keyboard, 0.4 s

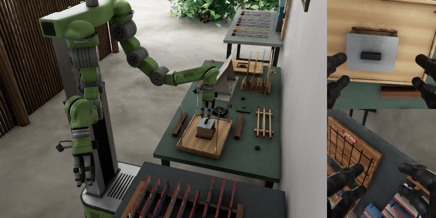R -298 734 711, 9 82 -56, -12 57 81, 46, tips 18 -31 146, 18 31 147, -18 31 147, -18 -31 147. L 223 911 1397, 0 100 1, 34 -1 94, 94, tips 19 54 147, 18 -56 147, -18 -55 147, -18 55 147. Base. Camera 1085, -2 54 84, 100 4 0

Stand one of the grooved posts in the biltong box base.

L> d26 r53 w71 i1 q16 l1 x22 thumb 0 -7 0 index 0 13 0 middle 0 13 0 ring 0 -15 0
